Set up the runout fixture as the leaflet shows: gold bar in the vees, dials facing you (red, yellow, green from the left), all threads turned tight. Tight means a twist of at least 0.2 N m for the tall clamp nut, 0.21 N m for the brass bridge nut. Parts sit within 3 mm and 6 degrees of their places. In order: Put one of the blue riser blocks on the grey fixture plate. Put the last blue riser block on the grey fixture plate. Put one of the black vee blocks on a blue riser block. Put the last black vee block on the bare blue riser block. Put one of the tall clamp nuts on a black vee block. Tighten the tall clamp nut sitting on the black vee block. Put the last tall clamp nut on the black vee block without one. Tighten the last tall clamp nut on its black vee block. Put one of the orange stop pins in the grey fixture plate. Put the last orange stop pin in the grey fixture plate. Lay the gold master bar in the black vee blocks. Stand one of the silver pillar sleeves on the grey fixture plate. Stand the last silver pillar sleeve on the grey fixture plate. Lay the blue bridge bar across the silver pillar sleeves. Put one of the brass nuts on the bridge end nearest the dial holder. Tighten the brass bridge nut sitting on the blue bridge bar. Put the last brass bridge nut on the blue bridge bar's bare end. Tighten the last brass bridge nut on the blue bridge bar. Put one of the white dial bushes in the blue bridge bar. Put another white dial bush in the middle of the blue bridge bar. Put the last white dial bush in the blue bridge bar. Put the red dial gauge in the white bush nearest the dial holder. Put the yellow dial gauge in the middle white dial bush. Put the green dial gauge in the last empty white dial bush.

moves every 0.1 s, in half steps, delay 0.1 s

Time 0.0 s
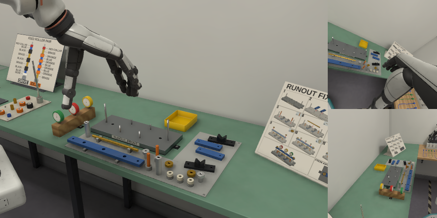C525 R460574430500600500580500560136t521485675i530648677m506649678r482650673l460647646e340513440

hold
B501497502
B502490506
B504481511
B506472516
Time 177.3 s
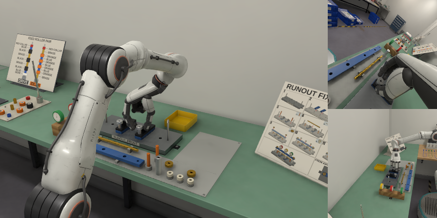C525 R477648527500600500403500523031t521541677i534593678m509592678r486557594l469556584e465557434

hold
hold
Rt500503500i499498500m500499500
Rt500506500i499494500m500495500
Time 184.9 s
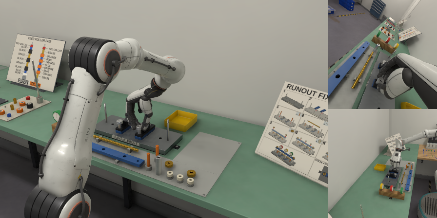C525 R477648526499600499421500562015t518549675i535585678m509584678r486560580l469559572e461550424

R499496498502518499500
hold
R501496497499502498500t511533487
hold
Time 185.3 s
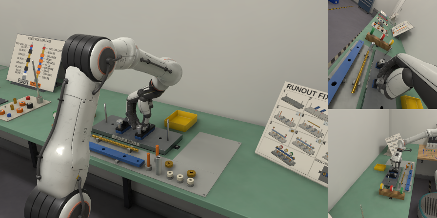C525 R477648526499600500430499571015t517548675i535585677m509584678r485561580l469560572e459548421

hold
Rt510528490i496485495m499486494
Rt505512497i498494498m499494498
Rt500499500i500501500m500501500
Rt500499500
Rt500499500i500501500m500501500
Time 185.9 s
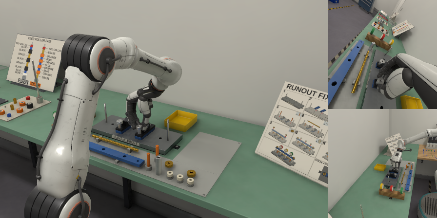C525 R477648526499600499430500571016t517548676i535585678m509585678r485561580l469560572e459548421

Rt500499500i500501500m500502500
Rt501496500i500504500m500505500r500500501l500500501
R499500498t503494500i499506499m500507499r500500504l500499502
Rt503496501i499505500m500507500r500499506l501497507
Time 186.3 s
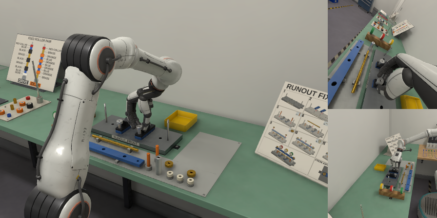C525 R477648526499600499430500572023t517545676i535589678m509588678r485561580l469560572e459548421

Ri499501500m500503500r500497510l501498505
Rt502500500m500499500l501498507
Rt501500500r500500503l501499506
Rr500500503l501498504
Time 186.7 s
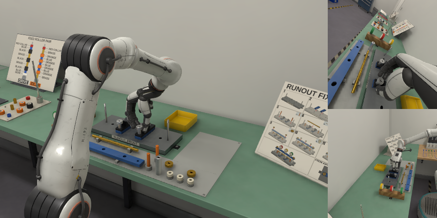C525 R477648526499600499431500572031t521541676i534592678m509593678r486558591l469556581e459548421

Rl501500502
Rl501500501
Rr500499501
Rr500499501
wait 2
R501496497t501501500m500499500
R500478496500502500500t501505500i500496500m500496500
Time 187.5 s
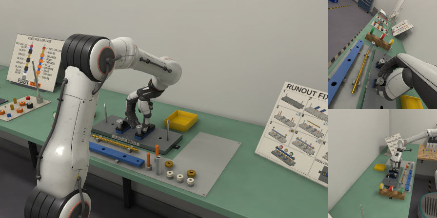C525 R477648526499600499430500572031t521541677i534592678m509593678r486557594l470555584e459548421

R503456492500504500500m500496500
R510450478502514499500t500504500i500496500m500496500
R519458462500526500500t500501500i499500500m500499500
R522470454500532500500t500509498i499496499m500496499r500500498l500500498
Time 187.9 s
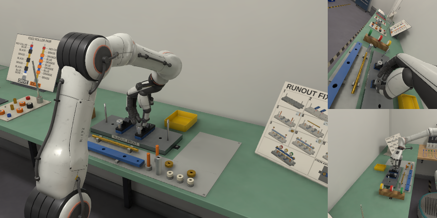C525 R478641524500600499434500575022t522545676i534588678m509588678r486557594l470555584e457546416

R522480454500534500500t500502500i500498500m500498500r500500501l500500501
R522488454500534500500t500506498i500497499m500497499r500500499l500500499
R524494453500534500500t500497501i500502501m500501501r500500501l500500501
R523496451500534500500t500501500i499500500m500499500
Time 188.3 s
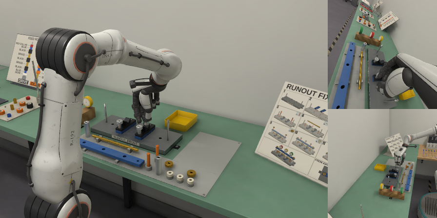C525 R483636515499600500456500590014t522550676i534586677m509585677r486557593l470555584e451541403

R523498451499534498500t501507498i499497499m500496498r500501497l501501498
R522498454499534498500t500498500i501499500m500500501r500500501l501500500
R522498456499532498500t499495501m500502501r500500501
R524500453499534498500
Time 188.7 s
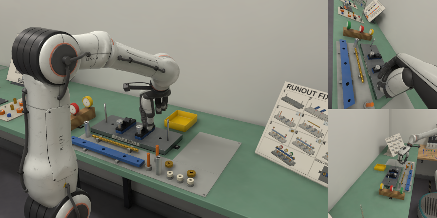C525 R488636505498600500481499598008t522554675i533584677m509583677r486557592l470556583e445539392

R522502454497534499500l500500501
R519506457497530499500
R517512462499526498500
R514522472499520498500
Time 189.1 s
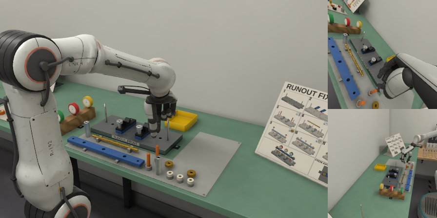C525 R493637495498600500506500600017t521548676i534585678m509586678r486557594l470555585e438539384

R509526481497512499500
R504520490497506499500
hold
hold
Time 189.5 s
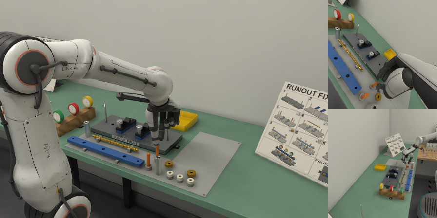C525 R495642491499600500517500598017t521548676i534585678m509586678r486557594l470555585e436539381

hold
hold
R500500500
R501500502
hold
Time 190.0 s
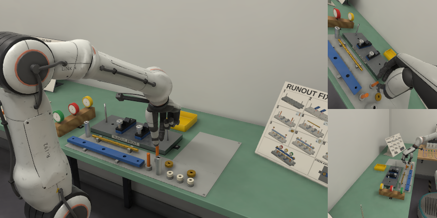C525 R495642491499600500517500598017t521548676i534585678m509586678r486557594l470555585e436539381

hold
hold
R499514498
R499528498
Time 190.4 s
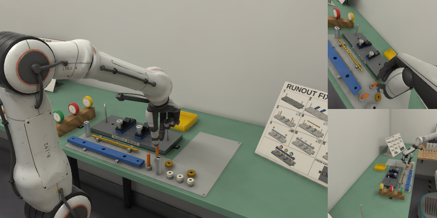C525 R495642491499600500517500599017t521548676i534585678m509586678r486557594l470555585e437539382

R499532498
R499528498
R502520499
R500514500
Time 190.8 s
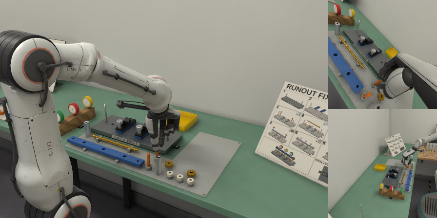C525 R495649491499600499517501598017t521548676i534585678m509586678r486557594l470555585e438539384

R499508498
hold
hold
Rt500502500i500498500m500498500
Rt500504500i500496500m500495500
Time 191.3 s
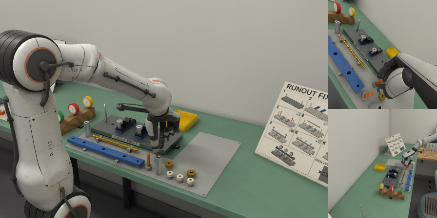C525 R495650491499600500517501599017t521548676i534585678m509586678r486557594l470555585e439539385

hold
Rt500503500i500496500m500495500
Rt500503500i500496500m500495500
Rt500503500i500496500m500495500
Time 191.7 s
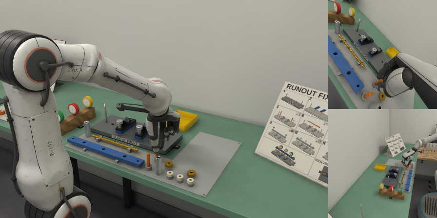C525 R495650491499600500517501598008t521551676i534581678m509580678r486557594l470555585e439539385

Rt500503500i499495500m500495500
Rt500499500i499495500m500499500
Rt500502499i499500499m500499499
Rt501507498i499500499m500498498r500500497l501501497
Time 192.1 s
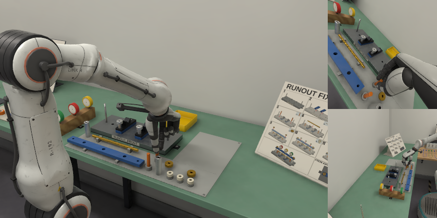C525 R495650491499600500517500598003t521552677i534577678m509576678r486557594l470555585e439539385

R500496500t501506498m500498499r500500496l501501496
R502480499t500504499r500500496
R500458500i500497499r500500496l500500496
R496432502r500500496
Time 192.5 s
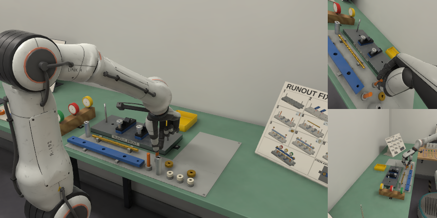C525 R495649491499600500517500598002t522554676i533578678m509576678r486557590l470556581e438539384

R489418511t500504499r500501496l500501497
R474424535500504500500t500505499r500501497l500501497
R456442560500508500500m500497499r500501497
R443462574500508500500t500506498i499497499r499501497l500501497
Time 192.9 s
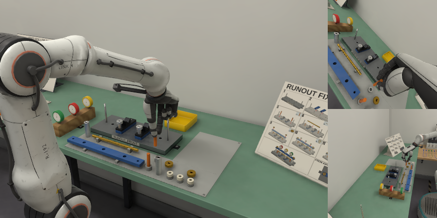C525 R493633494499600500519500598002t522554676i534578678m509576678r486558585l469557577e435539379

R438478579500508500500r499501497
R437490581501508502500r500502498
R436496584503508501500
R437500581503510501500
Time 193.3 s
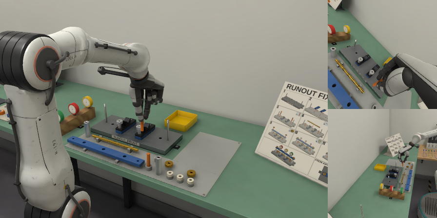C525 R481628509500600499525501597001t522554676i534578678m509576678r486559582l469558574e440539385

R435498582503510501500r499501499l501501499
R435498582503508501500
R437500581503508501500
R439502580503510501500
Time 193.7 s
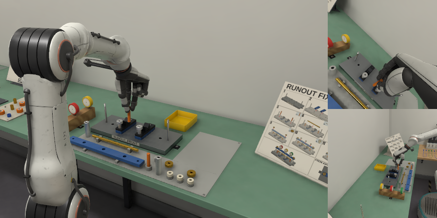C525 R465628530500600499532501595001t522554676i534578678m509576678r486560581l469559573e443540398

R437504581503510501500
R439514576502508499500
R444528572502508499500
R456546556503506501500
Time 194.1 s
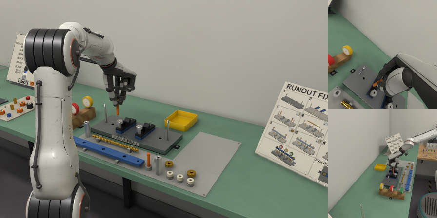C525 R451629548500600498539502592001t522554676i534578678m509576678r485561581l469559573e441543414

R474556535
R489552515
R498542501t499505499m499497498
R502522495
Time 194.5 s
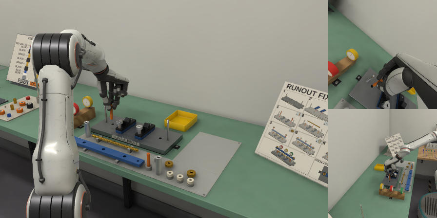C525 R444641557500600498542502591001t522554676i534578678m509576678r485561581l469559573e439548426

hold
R503498497502502499500
hold
hold
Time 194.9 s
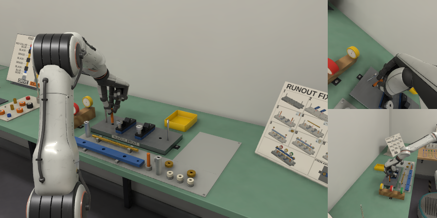C525 R444644557500600499542501591001t521554676i534578678m509575677r485561581l469559573e439548426

hold
hold
R501496497
hold
R500496496
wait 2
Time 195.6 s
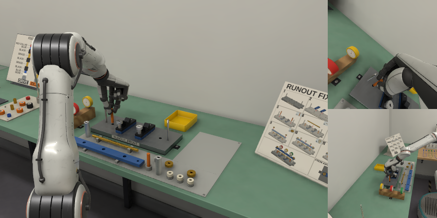C525 R444644557500600500542500591001t521554676i534578678m508575677r485561581l469559573e439548426

hold
R501500497501500502500
R503504497502500504500
R506506498503500503500
R503508497
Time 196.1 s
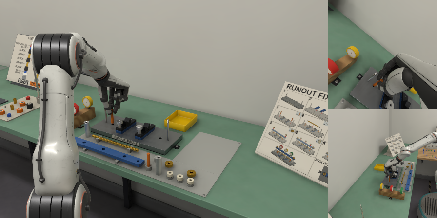C525 R444645557498600500542500591001t521554676i534578678m508575677r485561581l469559573e439548425

R501508497
R499508498
R501508497
R501508497t498506498m500498500
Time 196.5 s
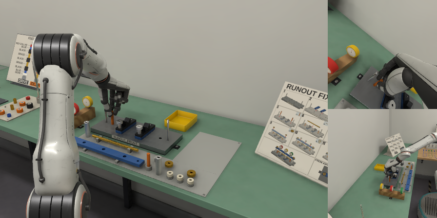C525 R444647557498600501542500591001t521554676i534578678m508575677r485561581l469559573e440548426

R501508497
R501508497
R501510497
R501510497
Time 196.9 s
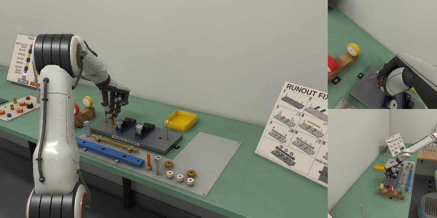C525 R445649557498600501542500591001t520555676i534578678m509576678r485561581l469559573e440548426

R501506497
hold
Rt501505498
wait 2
Rt500502500i500498500m500499500
Rt499500500i500500501m500501500l500500501
Rt500499500i500501500l500500501
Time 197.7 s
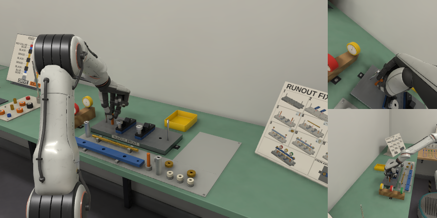C525 R445650557498600501542500591000t520555676i534578678m509575678r485561581l469559573e440549427

Rt500499500i500502499m500502500l501500500
Rt500498500i500503499m500503500l501500499
Rt500497500i500503500m500504500
Rt500496500i500504500m500504500
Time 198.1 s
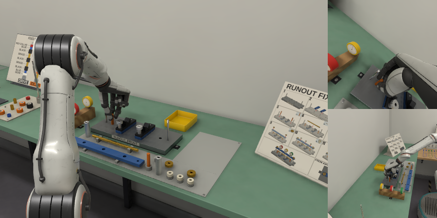C525 R445651557498600501542500591006t520552676i534581678m509578678r485561581l469559573e440549427

Rt501498500m500506500r500499502l501498503
Rt501499500r500500505l501497505
Rr500498505l501496505
R501484497t501498501i500502501m500502500r501496506l501499506
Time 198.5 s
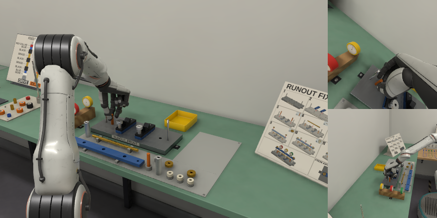C525 R445651557498600501542500591013t520550676i534584678m509584678r485560584l469556577e440549427

R500460496r501497506l501500505
R510442478500494500500i500501500r500498504l500501504
R526440450500488500500r500500503l500500503
R540450426500482500500r500501502
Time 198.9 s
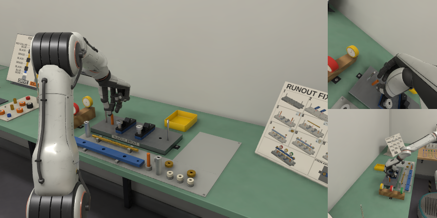C525 R446642554498600501540500592016t521548677i534585678m509586678r486556591l470556583e440547423

R548468412500478500500r500501502
R551484406498478501500
R551494405498478501500
R551498405497476499500
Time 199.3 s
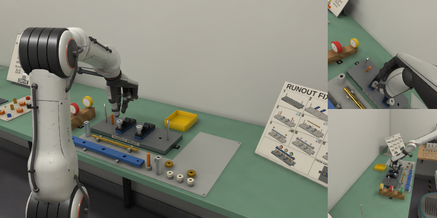C525 R455636538498600502527499596017t521548677i534585678m509586678r486557593l470556584e443541405

R553498404497476499500
R553498404496476502500
R553500404496476502500
R553500404497476499500
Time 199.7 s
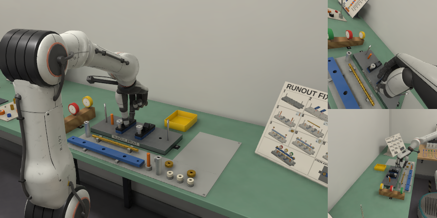C525 R466636517499600501509499600017t521548677i534585678m509586678r486557593l470556584e441539389

R553500404497476499500
R551500405496476500500
R551502405494476501500
R549506410496478500500
